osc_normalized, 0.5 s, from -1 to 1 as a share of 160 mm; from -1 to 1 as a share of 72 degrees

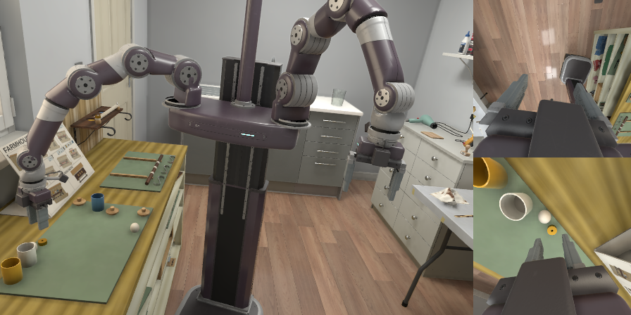R 384 -523 92, -1 0 -100, -28 -96 0, 40. L 341 417 403, 0 0 -100, 0 -100 0, 94. Base. Camera 1133 258 739, -91 -20 -37, -25 96 10

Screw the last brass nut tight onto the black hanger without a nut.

[-0.012, -0.005, 0.001, -0.001, -0.004, 0.000, 0.15, -0.015, -0.010, 0.007, 0.000, -0.002, 0.000, -1.00, 0.008, 0.003, 0.000]
